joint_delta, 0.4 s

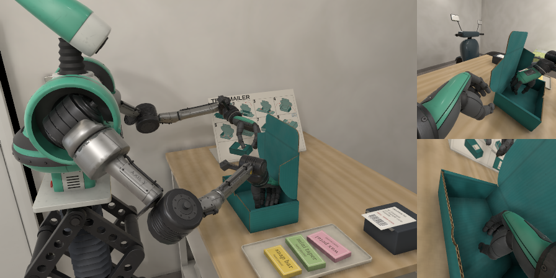R joints 41 30 -52 87 50 -54 -5, 529 -68 17, 1 0 -100, 71 70 0, 26, tips 15 26 124, 21 68 125, 4 68 125, -12 68 121, -27 70 110. L joints 46 29 -23 60 94 -73 -23, 580 162 143, -26 -65 -72, -84 52 -17, 25, tips 15 -27 124, 21 -67 125, 4 -67 125, -12 -68 121, -27 -70 109. Torso joints 318. Base. Camera 117 -972 624, 24 91 -35, 96 -28 -5

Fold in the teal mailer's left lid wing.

R496497497491498508496499t500500500i500500500m501500500r500500500l500500500 L420504496600479675774501t500499500i500499500m500500500r500500500l500501500 T499 B500500500
